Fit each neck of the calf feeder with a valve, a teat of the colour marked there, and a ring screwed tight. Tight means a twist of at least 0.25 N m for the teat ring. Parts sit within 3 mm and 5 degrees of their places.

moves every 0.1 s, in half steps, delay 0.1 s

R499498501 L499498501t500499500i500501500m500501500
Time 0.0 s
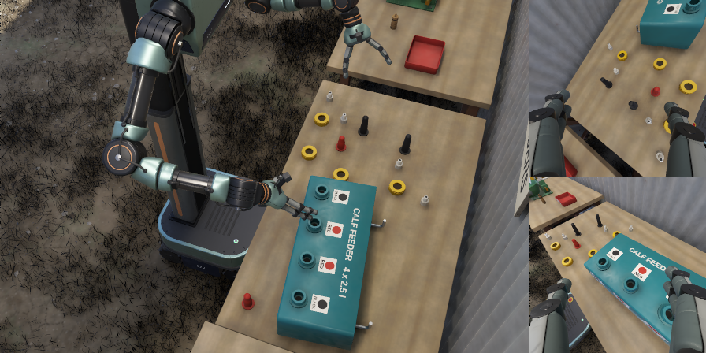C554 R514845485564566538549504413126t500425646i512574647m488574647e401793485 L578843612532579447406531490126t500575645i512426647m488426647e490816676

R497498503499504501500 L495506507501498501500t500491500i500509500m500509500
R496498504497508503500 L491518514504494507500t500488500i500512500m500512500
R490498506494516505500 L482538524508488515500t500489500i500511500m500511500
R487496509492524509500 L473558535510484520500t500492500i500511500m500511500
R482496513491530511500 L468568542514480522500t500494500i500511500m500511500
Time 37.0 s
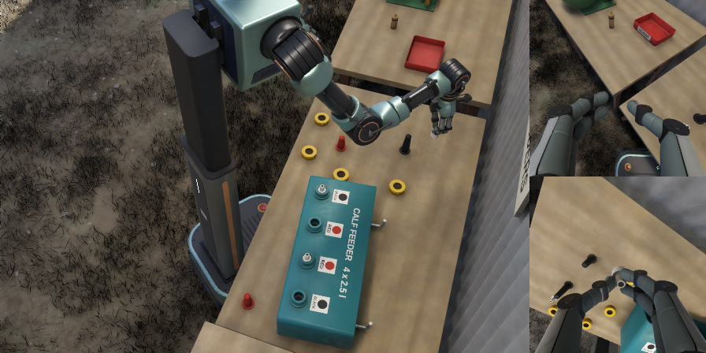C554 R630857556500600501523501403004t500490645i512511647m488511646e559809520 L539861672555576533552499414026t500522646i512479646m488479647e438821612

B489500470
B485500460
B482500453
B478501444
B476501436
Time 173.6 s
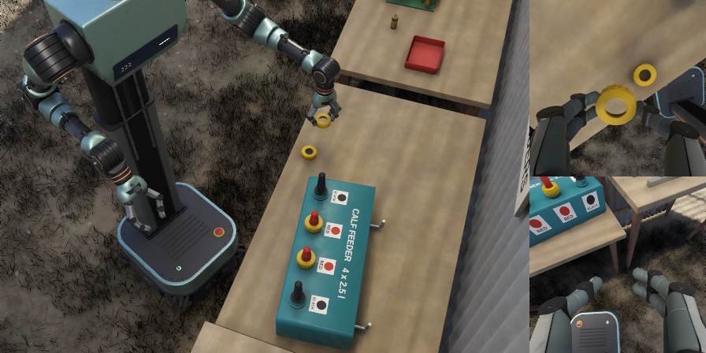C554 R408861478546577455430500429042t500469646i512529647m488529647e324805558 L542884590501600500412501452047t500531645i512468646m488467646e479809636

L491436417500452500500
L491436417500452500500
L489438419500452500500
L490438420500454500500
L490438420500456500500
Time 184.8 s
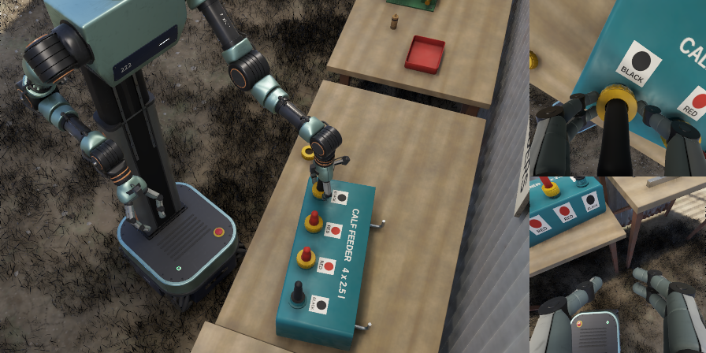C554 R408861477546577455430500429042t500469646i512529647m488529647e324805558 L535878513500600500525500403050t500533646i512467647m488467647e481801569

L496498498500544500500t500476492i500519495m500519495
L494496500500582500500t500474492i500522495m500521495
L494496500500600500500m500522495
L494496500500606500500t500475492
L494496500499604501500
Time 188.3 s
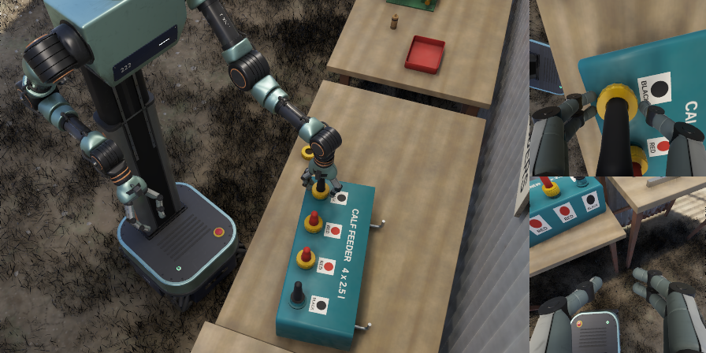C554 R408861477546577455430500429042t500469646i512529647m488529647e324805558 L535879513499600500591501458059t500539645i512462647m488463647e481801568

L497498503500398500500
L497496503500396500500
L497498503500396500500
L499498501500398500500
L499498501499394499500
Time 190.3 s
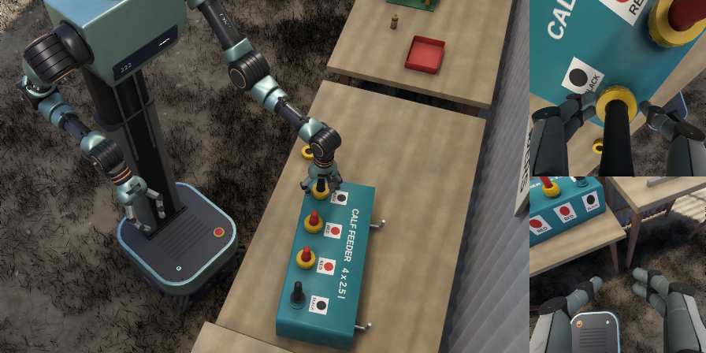C554 R408861477546577455430500429042t500469646i512529647m488529647e324805558 L535879513499600500407499464060t500539645i512462647m488462647e481801568

L499498501500394500500
L501498501500396500500
L500498503500396500500
L500498503499396499500
L498498504500402500500
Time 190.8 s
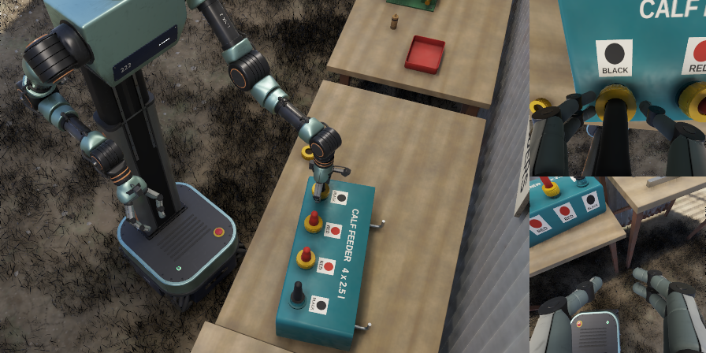C554 R408861477546577455430500429042t500469646i512529647m488529647e324805558 L535879513500600500478500402060t500539645i512462647m488462647e481801568

L500498503500438500500
L500496500500478500500
hold
hold
L496498501t500496500i500504500m500504500
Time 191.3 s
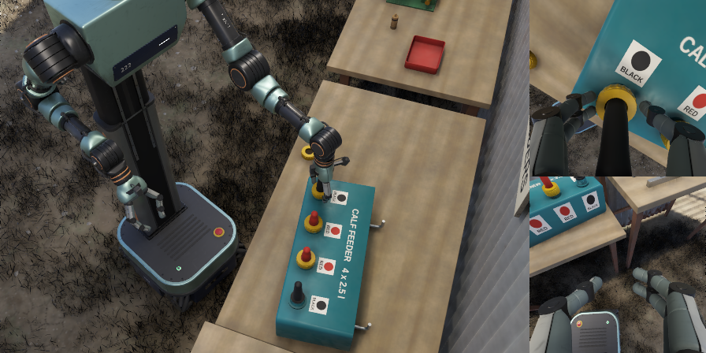C554 R408861477546577455430500429042t500469646i512529647m488529647e324805558 L535879513500600500524500403060t500539645i512462647m488462647e481801568

Lt500488500i500512500m500512500
Lt500494499i500505499m500505499
L499496501500508500500t500499500i500500499m500500499
L497496500500544500500t500490498i500508499m500507499
L497498500500582500500t500479495i500516497m500515497
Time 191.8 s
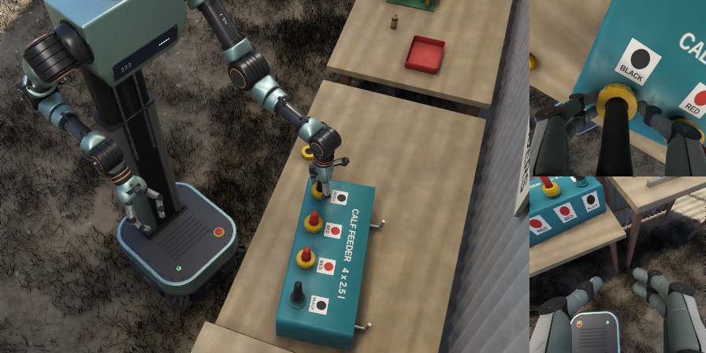C554 R408861477546577455430500429042t500469646i512529647m488529647e324805558 L535878513499600500517500401051t500534645i512466646m488466646e481801568

L499498501499600499500t500474491i500522495m500521495
L500498500499604499500i500522495
L500498500500604500500t500475491i500524494m500521495
L499498499500602500500t500475492
L499498499499606501500
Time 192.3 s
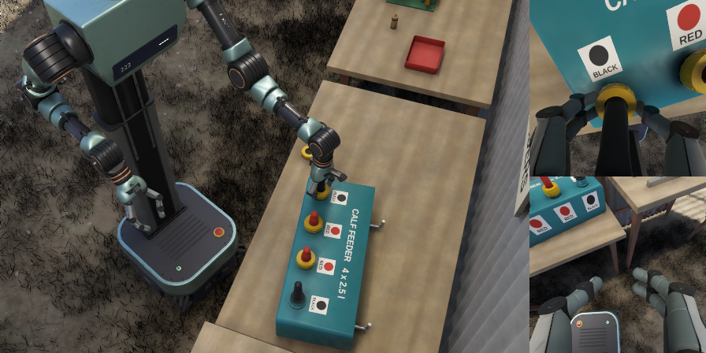C554 R408861478546577455430500429042t500469646i512529647m488529647e324805558 L534879513500600501431501428047t500531645i512467646m488468646e481801568

L499498499499606501500
L500498497499604501500
L497498497499606501500
L497498497497604500500
L497498497499604501500
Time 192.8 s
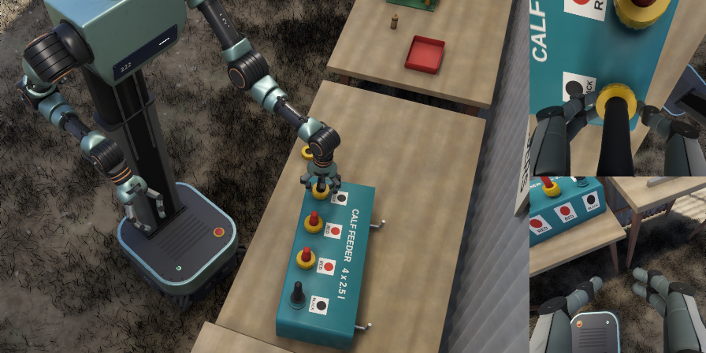C554 R408861478546577455430500429042t500469646i512529647m488529647e324805558 L535879514500600501402500518047t500531645i512467646m488468646e481801568

L495498497500604500500
L495498497500604500500
L495498497500606503500
L496498498500606503500
L494498500500606500500
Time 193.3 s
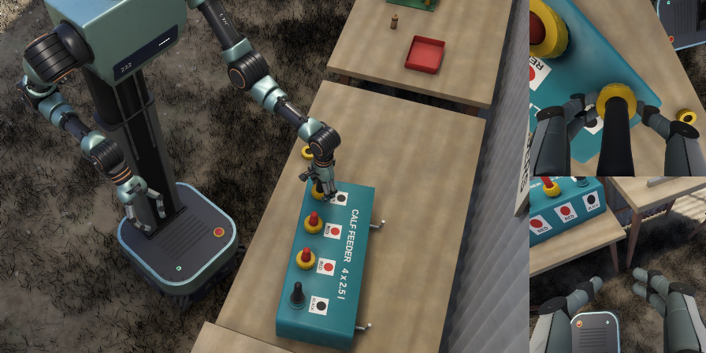C554 R408861478546577455430500429042t500469646i512529647m488529647e324805558 L535879514500600500460500592047t500531645i512467646m488469646e480802569

L494498500500606500500
L494498500501604501500
L496498501501606501500
L494498503500604500500
L494498503500606500500
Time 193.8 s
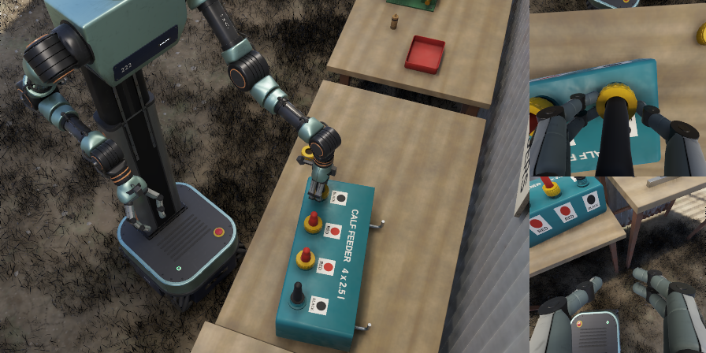C554 R408861477546577455430500429042t500469646i512529647m488529647e324805558 L535879513500600500555500584047t500531645i512467646m488469646e481801569

L494498503501606501500
L497498503501604501500
L497498503500606500500
L498498504500596500500
L498498504500560500500
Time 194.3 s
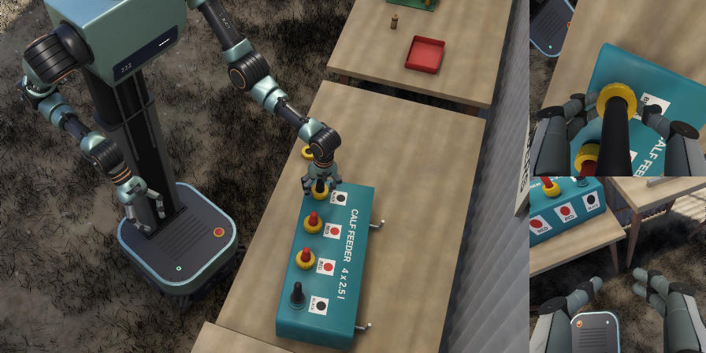C554 R408861477546577455430500429042t500469646i512529647m488529647e324805558 L535879513500600500600500501047t500531645i512467646m488469646e481801569

hold
hold
hold
L500498506501510499500
L500498506501518499500
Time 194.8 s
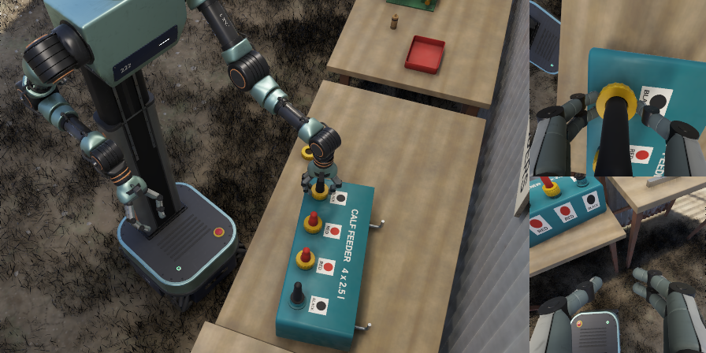C554 R408862477546577455430500429042t500469646i512529647m488529647e324805558 L535879513500600500598500483046t500531645i512467646m488469646e481801568

L500498506500514500500
hold
hold
Lt500480494i500517496m500515497
L500498506501504499500t500493498i500506499m500505499
Lt500501500i500499500m500499500
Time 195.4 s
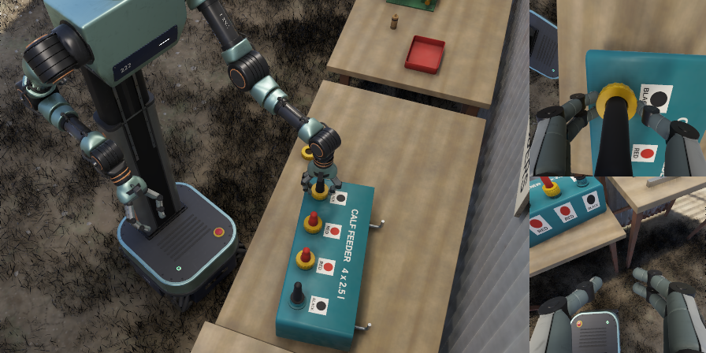C554 R408862477546577455430500429042t500469646i512529647m488529647e324805558 L535879513500600500597500476047t500532645i512467646m488469646e481801568

L500498506500504500500t500502500i500498500m500498500
Lt500503500i500497500m500497500
L501496504t500503500i500496500m500496500
L500484503t500508500i500493500m500492500
L499468501i500495500m500492500
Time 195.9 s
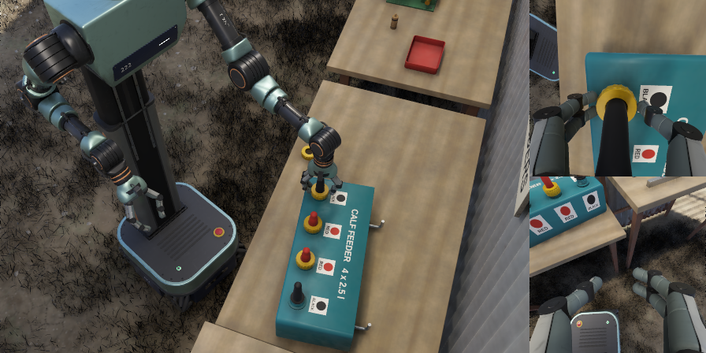C554 R408861477546577455430500429042t500469646i512529647m488529647e324805558 L535879513500600500597500474056t500536645i512463646m488464646e481801569

L496448501m500496500
L497432500
L499440501
L499460501
L499480501
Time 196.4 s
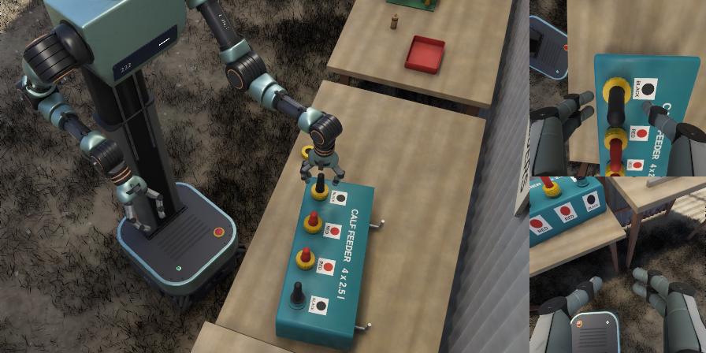C554 R408861477546577455430500429042t500469646i512529647m488529647e324805558 L535865513500600500597500474067t500542645i512459646m488459646e479803570

hold
hold
L498492515500488500500t500504500i500496500m500496500
L497484532500474500500t500505500i500495500m500495500
L496480552500450500500
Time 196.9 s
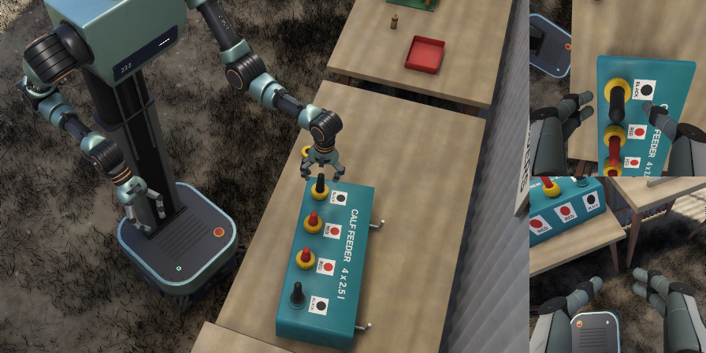C554 R408862477546577455430500429042t500469646i512529647m488529647e324805558 L535862515500600500598500480070t500544645i512457647m488457646e478804571

L493482568500428500500
L493496565500416500500
L494512556500410500500
L495530561500408500500
L495548569500408500500
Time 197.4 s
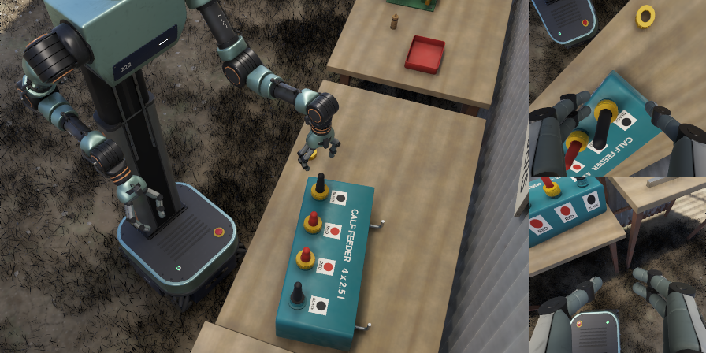C554 R408861478546577455430500429042t500469646i512529647m488529647e324805558 L533862531500600500587500550076t500547645i512455646m488454646e475812583

L494560578500414500500
L493566582500420500500
L494564578500418500500
L494564575500410500500
L495560569500408500500
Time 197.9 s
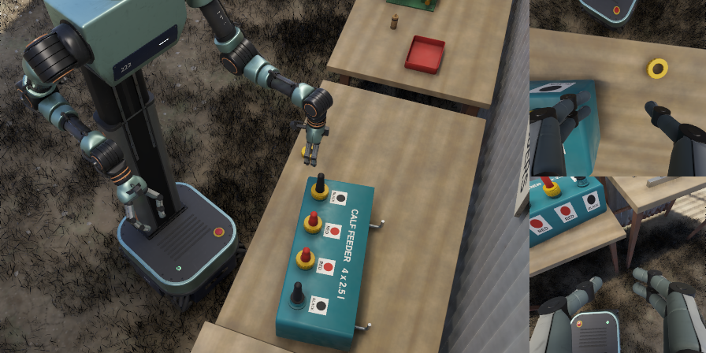C554 R408861478546577455430500429042t500469646i512529647m488529647e324805558 L532879552500600500523500597076t500547645i512454646m488454646e472817602

L493562570500408500500
L495560569500408500500
L493560570500406500500
L493556568499412499500
L494552562500420497500
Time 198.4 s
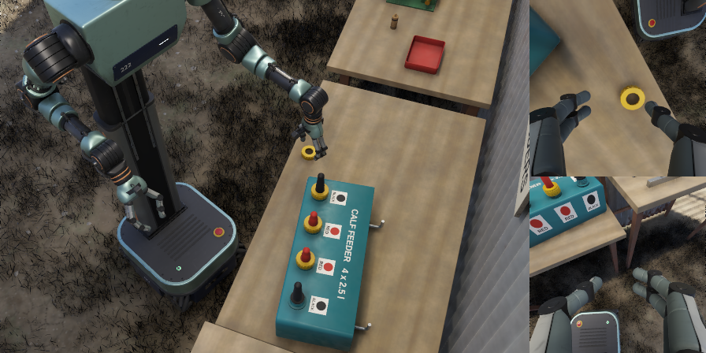C554 R408861478546577455430500429042t500469646i512529647m488529647e324805558 L531897571500600500440500580076t500547645i512454646m488454646e470818617

L494540548500436500500
L497524530500458500500
L498512513500480500500
hold
hold
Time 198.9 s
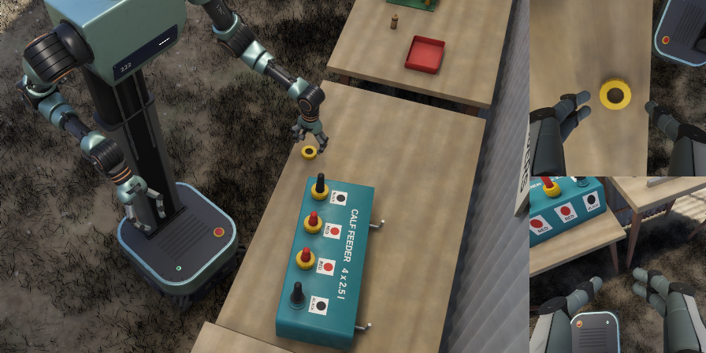C554 R408861478546577455430500429042t500469646i512529647m488529647e324805558 L530905580500600500412500548076t500547645i512454646m488454646e469817623

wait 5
L497498500
hold
L497498500
hold
L500504500t500497500i500502500m500502500
L501512499t500490500i500507500m500507500
L503522497t500498500i500501500m500501500
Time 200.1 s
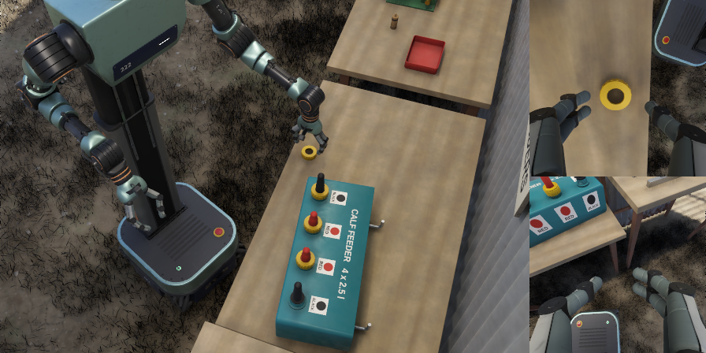C554 R408861478546577455430500429042t500469646i512529647m488529647e324805558 L530905580500600500412500548075t500547645i512455646m488454646e469817622

L501532499t500491500i500508500m500508500
L500532500t500497500i500503500m500503500
L499526501t500489500i500511500m500511500
L497516500t500489500i500512500m500512500
Lt500497500i500508500m500508500
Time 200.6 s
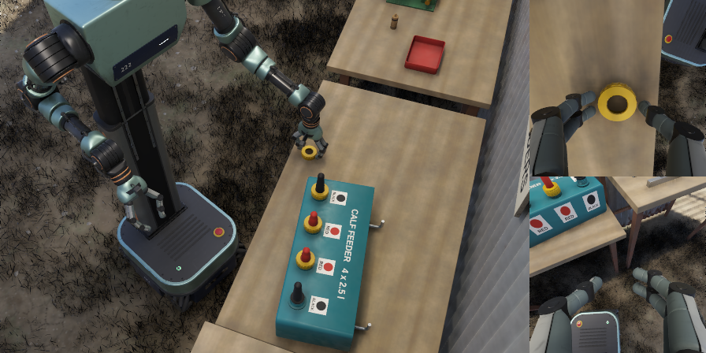C554 R408861478546577455430500429042t500469646i512529647m488529647e324805558 L531913580500600500413500548057t500536645i512463647m488463646e471818617

Lt500491498i500506499m500506499
Lt500480494i500513497m500512497
L499500501t500473491i500518495m500517495
hold
Lt500473491i500521495m500520495
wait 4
L501500501
hold
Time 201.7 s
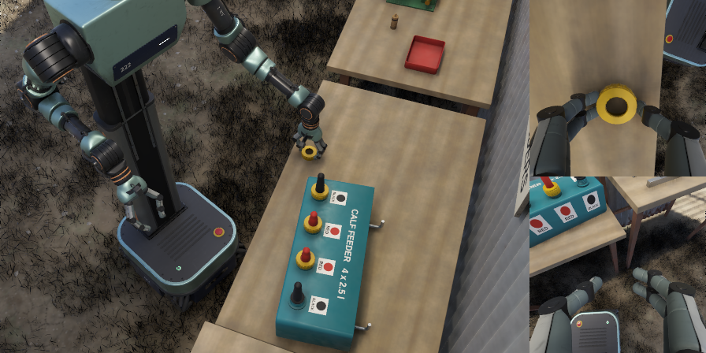C554 R408861478546577455430500429042t500469646i512529647m488529647e324805558 L530914580500600500412500548047t500531645i512468646m488468646e471818617

hold
hold
L499484501501498499500
L499468499501492499500
L501444486500470500500
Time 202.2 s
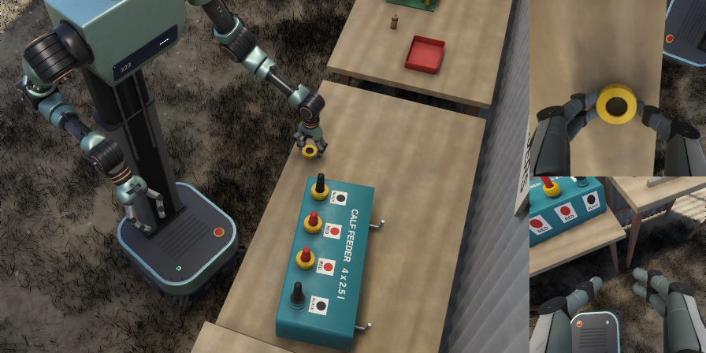C554 R408861478546577455430500429042t500469646i512529647m488529647e324805558 L531912580500600500412500547047t500531645i512468646m488468646e471818617

L502428472500448500500
L504418456500434500500
L505416445500430500500
L506414438500428500500
L505418439500428500500
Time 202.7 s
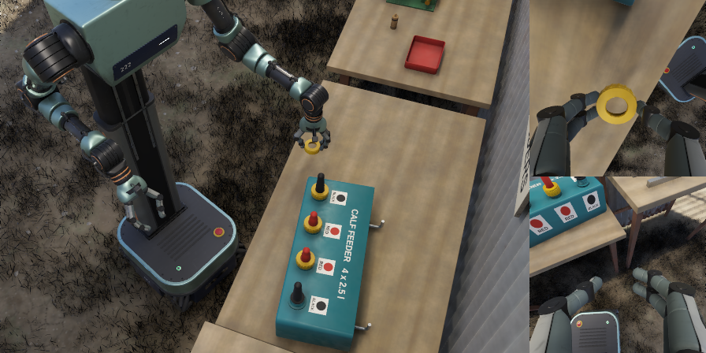C554 R408861478546577455430500429042t500469646i512529647m488529647e324805558 L532892569501600500400501496047t500531645i512468646m488468646e470818618

L506416438500428500500
L506416441500428500500
L506416441500428500500
L505416439500428500500
L505416439500428500500
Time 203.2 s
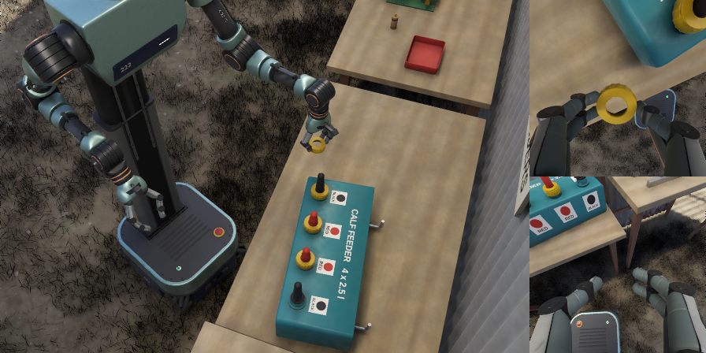C554 R408861478546577455430500429042t500469646i512529647m488529647e324805558 L534869553500600501425501434047t500531645i512468646m488468646e474817606

L505416439500430500500
L507420435500430500500
L507426432499432499500
L507436427499430499500
L506448425500428500500
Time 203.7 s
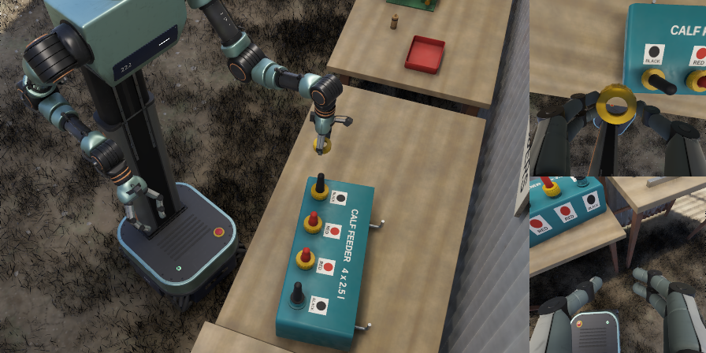C554 R408861477546577455430500429042t500469646i512529647m488529647e324805558 L536848534501600500482500402047t500531645i512468646m488468646e479812588

L505464428500434500500
L507474432499440499500
L506486449499454499500
L505494469500470500500
L501498486500484500500
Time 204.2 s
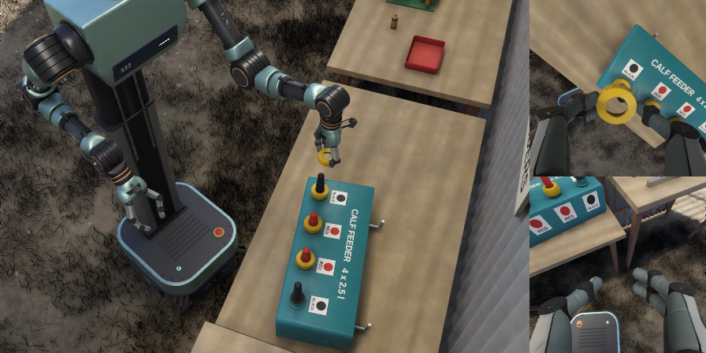C554 R408862477546577455430500429042t500469646i512529647m488529647e324805558 L538841517500600501535501406047t500531645i512468646m488468646e482802571

hold
hold
hold
hold
B501500499
B507497491
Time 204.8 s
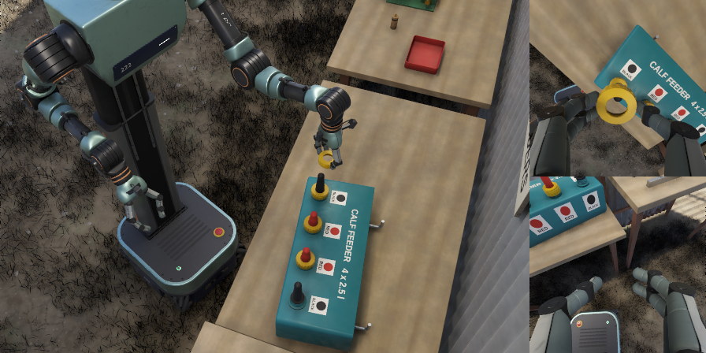C554 R408861477546577455430500429042t500469646i512529647m488529647e324805558 L539841515500600501539501408047t500531645i512468646m488468646e483800569

B517491476
B529484460
B539478446
B545474438
B547472434
